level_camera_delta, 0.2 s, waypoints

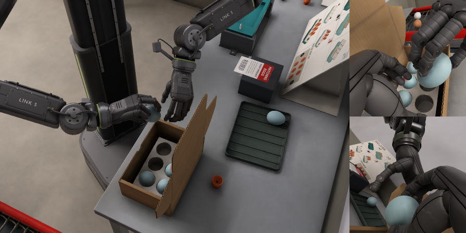R -61 811 585, 68 72 13, 67 -68 31, 38, tips 13 12 105, 20 64 105, 5 63 105, -8 35 47, -18 35 43. L -20 824 610, -40 90 -14, -21 6 98, 53, tips 12 -6 104, 18 -72 106, 3 -72 105, -10 -72 102, -23 -74 92. Base. Camera 989, 0 82 58, 100 0 0

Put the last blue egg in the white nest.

R497502485496497519485t500509499i500497499m501496499r500501501l500500501 L539516547496499484500t500500500i500500500m500500500r500500500l500501500 B500500500
